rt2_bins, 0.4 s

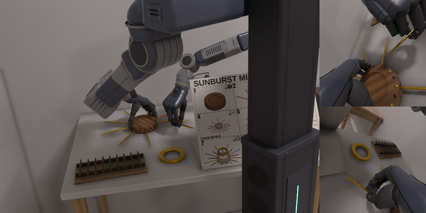R 425 -67 848, -1 0 -100, -28 96 1, 1, tips 15 39 124, 24 56 125, 7 55 126, -10 43 56, -22 42 51. L 574 11 831, 0 0 -100, -12 99 0, 96, tips 14 19 120, 22 -111 122, 5 -110 124, -12 -105 121, -28 -103 103. Base. Camera -626 634 1479, 79 -47 -40, -54 -84 -9

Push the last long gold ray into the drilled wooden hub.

0 132 152 115 128 128 134 255 128 128 128 128 128 128 128 128 128 128 128 128 128 128 128 128 128 128 128 128 128 0 128 128 128 128 128 128 128 128 128 128 128 128 128 128 128 128 128 128
